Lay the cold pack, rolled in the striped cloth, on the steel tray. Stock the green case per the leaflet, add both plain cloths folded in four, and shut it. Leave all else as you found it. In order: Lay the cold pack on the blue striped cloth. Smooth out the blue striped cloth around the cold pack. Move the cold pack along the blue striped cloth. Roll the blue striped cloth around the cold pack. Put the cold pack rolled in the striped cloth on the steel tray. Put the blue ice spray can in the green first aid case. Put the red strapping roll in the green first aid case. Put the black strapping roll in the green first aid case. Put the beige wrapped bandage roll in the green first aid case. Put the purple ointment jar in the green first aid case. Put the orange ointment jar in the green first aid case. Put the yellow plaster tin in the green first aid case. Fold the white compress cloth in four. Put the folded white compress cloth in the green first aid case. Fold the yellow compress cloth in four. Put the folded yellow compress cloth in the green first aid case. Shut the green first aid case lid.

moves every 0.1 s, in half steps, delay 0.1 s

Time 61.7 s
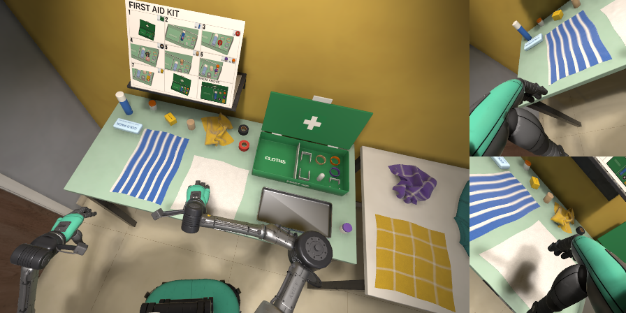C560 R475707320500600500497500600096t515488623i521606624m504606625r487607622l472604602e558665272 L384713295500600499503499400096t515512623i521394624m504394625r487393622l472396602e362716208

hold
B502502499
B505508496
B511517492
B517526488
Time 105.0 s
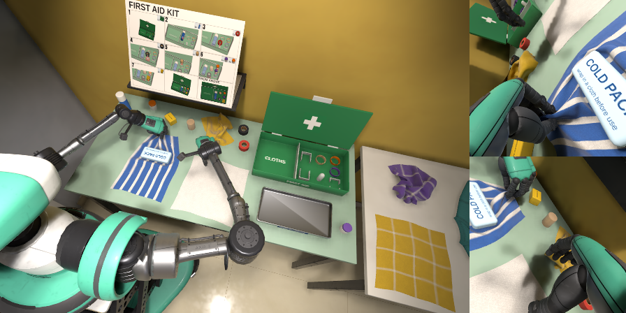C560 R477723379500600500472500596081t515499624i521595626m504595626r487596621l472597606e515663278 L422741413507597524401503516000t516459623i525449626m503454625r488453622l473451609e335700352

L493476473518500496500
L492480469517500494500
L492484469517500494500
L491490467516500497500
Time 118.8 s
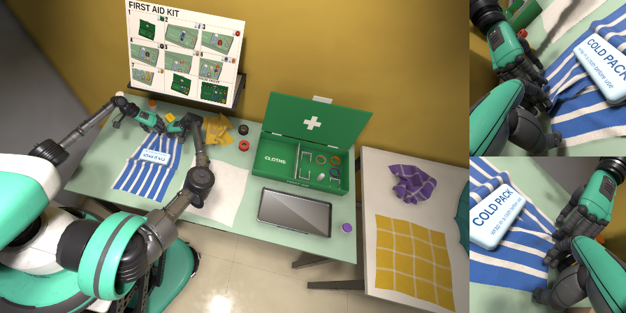C560 R441747415500600506405498532041t515519625i521575625m504575625r487576621l472578610e479681327 L412744421503600505401502515042t515481624i521425626m504424625r487424622l473422609e341692357

R489498504 L497486499
R486500502 L488492502
R486502502 L478494505
R490504501 L478496505
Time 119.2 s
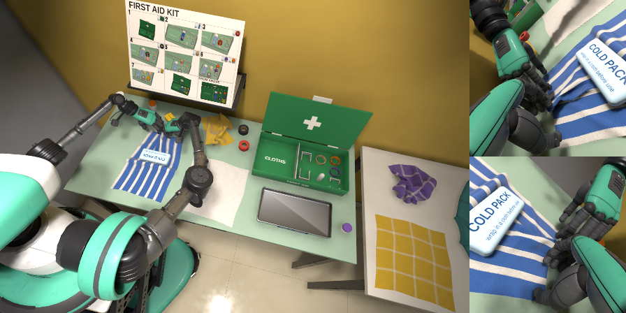C560 R438747415500600506405498532041t515519625i521575625m504575625r487576621l472578610e477682328 L410741421503600505401502515042t515481624i521425626m504424625r487424622l473422609e339692357

R494502502 L484498503
R496502501
hold
hold
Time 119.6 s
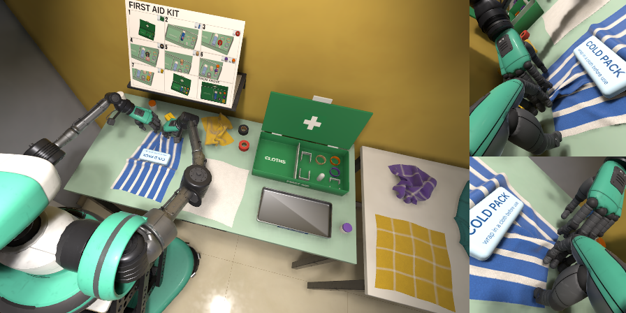C560 R437747416500600506405498532041t515519625i521575625m504575625r487576621l472578610e476682328 L407741422503600505401502515042t515481624i521425626m504424625r487424622l473422609e337692357

hold
R502502499
R502508499
R501514497499498503500
R499518498
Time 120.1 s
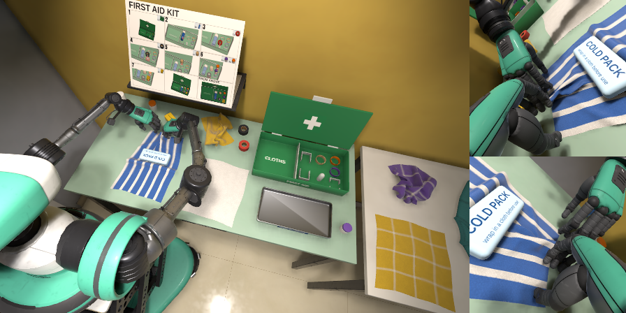C560 R437749416500600506405498532041t515519625i521575625m504575625r487576621l472578610e475683329 L407741422503600505401502515042t515481624i521425626m504424625r487424622l473422609e337692357

R500516500
hold
R502512499500500500500
R502510499
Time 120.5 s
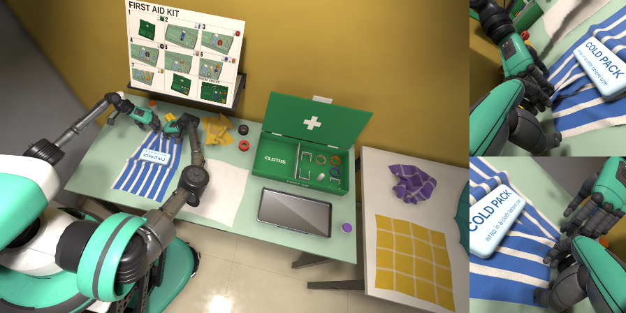C560 R437749415500600505405498531042t515518624i521575625m504575625r487576621l472578610e474683329 L407740422503600505401502515042t515481624i521425626m504424625r487424622l473422609e338692357

R502508499
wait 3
Rt500499500
R500506500
hold
hold
R501506497t500504500i500496500m500496500r500495500l500496500
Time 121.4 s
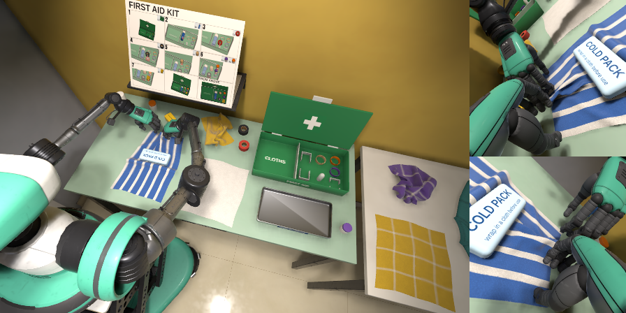C560 R437749416500600505405498532042t515519624i521575625m504575625r487576621l472578610e475683329 L407741422503600505401502515042t515481624i521425626m504424625r487424622l473422609e337692357

R503506497
R506506498i500496500m500496500r500495500l500496500
R506506498t500504500i500496500m500496500r500495500l500496500
R508506498i500496500m500496500r500495500l500496500 L498500501
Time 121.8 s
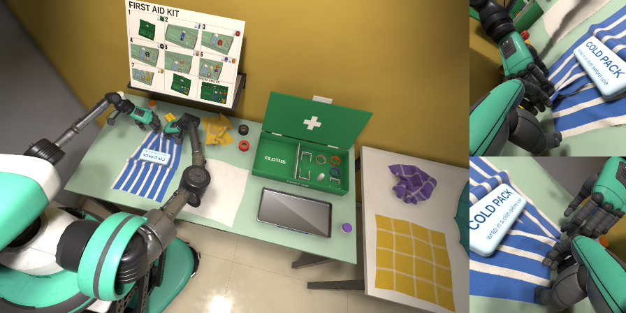C560 R438749415500600505405498531033t515522624i521570625m504570625r487570621l472573610e475683328 L407741422503600505401502515042t515481624i521425626m504424625r487424622l473422609e337692357

R508506498t500503500i500496500m500496500r500495500l500495500
R508506498t500503500i500496500m500496500r500495500l501495500
R506506498i500496500m500496500r500495500l501494500
R506506498t500502500i500496500m500496500r500495500l500494500
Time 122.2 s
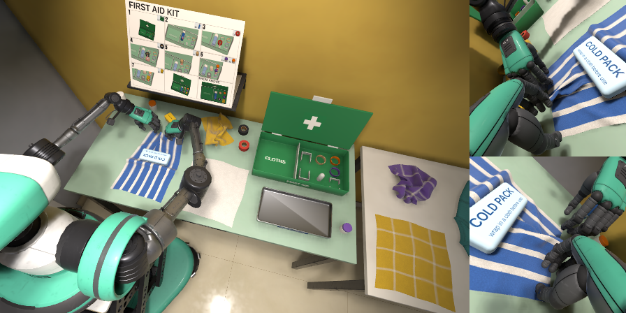C560 R439749415499600505405498531024t515527624i521565625m504565625r487563622l473567610e476683328 L407741422503600505401502515042t515481624i521425626m504424625r487424622l473422609e337692357

R508506498t500502501i500496500m500496500r500495500l500494500
R508506498i500496500m500496500r500495500l500494500
R508506498t499501501i500496500m500496500r500495500l500494500
R508508498t499502500i500496500m500496500r500495500l500494500
